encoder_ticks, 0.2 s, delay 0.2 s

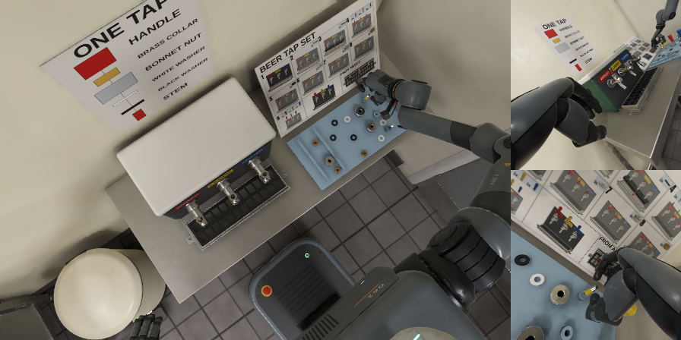R joints 4 73 -52 76 36 -4 49, 457 -558 853, 0 0 -100, 100 -9 0, 12, tips 17 26 107, 26 66 109, 6 44 75, -13 40 67. L joints -40 41 9 93 -49 58 69, 330 371 976, 37 -39 -84, -61 59 -54, 22, tips 17 -27 123, 25 -66 124, 6 -66 125, -14 -66 121. Torso joints 843. Base. Camera 316 44 2107, 15 -13 -98, -65 -76 0
2091,2884,1455,2914,2462,1998,2600,12,17,26,107,26,66,109,6,44,75,-13,40,67,1596,2514,2151,3101,1495,2709,2828,22,17,-27,123,25,-66,124,6,-66,125,-14,-66,121,843,0,0,2048

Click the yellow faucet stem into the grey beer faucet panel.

2102,2856,1445,2879,2461,2008,2588,13,17,26,107,26,66,110,6,44,74,-13,40,67,1595,2514,2151,3101,1496,2709,2828,22,17,-27,123,25,-66,124,6,-66,125,-14,-66,121,843,0,0,2048
